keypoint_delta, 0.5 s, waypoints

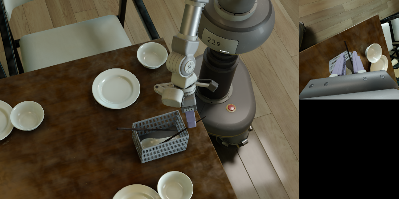R 192 1420 786, 22 90 -39, 3 -40 -91, 24. Camera 1563, 3 85 52, 100 -4 0

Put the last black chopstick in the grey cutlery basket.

R506436531478508504481491477
